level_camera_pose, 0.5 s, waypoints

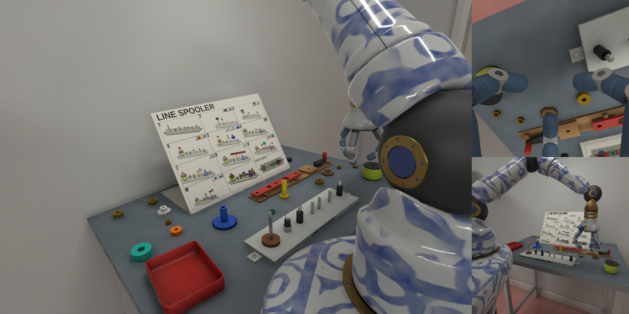R 324 288 697, -1 100 -1, -99 -1 16, 52, tips 0 -34 137, 30 17 138, -30 17 138. Base. Camera 1185, -3 35 94, 100 8 0
R581572424499600499401499516052t500500500i500500500m500500500 B500500500

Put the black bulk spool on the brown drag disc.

R601577440500600500408500540067t500492507i506504505m494504505
